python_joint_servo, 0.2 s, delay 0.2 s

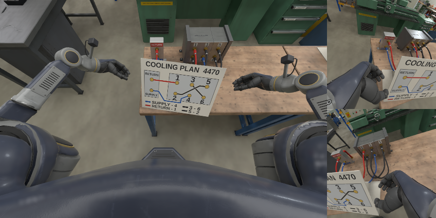R joints 96 70 -95 92 102 -57 29, 437 -356 1080, -1 76 -66, 88 -31 -37, 30, tips 15 24 124, 21 69 125, 4 69 125, -12 70 122, -27 72 109. L joints 67 65 -89 88 94 -57 36, 503 190 1079, -24 -72 -65, -93 -2 37, 30, tips 15 -24 124, 21 -69 125, 4 -69 126, -12 -70 122, -28 -72 109. Torso joints 743. Base. Head 0 66. Camera 92 0 1580, 41 0 -91, 0 -100 0
right.servo_j([1.677, 1.218, -1.651, 1.600, 1.774, -0.992, 0.503])
right.gripper.move(0.030)
right.move_thumb(0.015, 0.024, 0.124)
right.move_index(0.021, 0.069, 0.125)
right.move_middle(0.004, 0.069, 0.125)
right.move_ring(-0.012, 0.070, 0.122)
right.move_little(-0.027, 0.072, 0.109)
left.servo_j([1.177, 1.143, -1.556, 1.538, 1.640, -0.997, 0.634])
left.gripper.move(0.030)
left.move_thumb(0.015, -0.024, 0.124)
left.move_index(0.021, -0.069, 0.125)
left.move_middle(0.004, -0.069, 0.126)
left.move_ring(-0.012, -0.070, 0.122)
left.move_little(-0.028, -0.072, 0.109)
torso.move(0.743)
base.move(0.000, 0.000, 0.000)
head.move(0.000, 1.150)

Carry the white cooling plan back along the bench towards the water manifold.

right.servo_j([1.668, 1.303, -1.562, 1.579, 1.861, -1.079, 0.509])
right.move_thumb(0.015, 0.023, 0.124)
right.move_index(0.021, 0.068, 0.125)
left.servo_j([1.213, 1.223, -1.488, 1.578, 1.710, -1.081, 0.658])
left.move_little(-0.028, -0.071, 0.109)
torso.move(0.742)
head.move(0.001, 1.149)
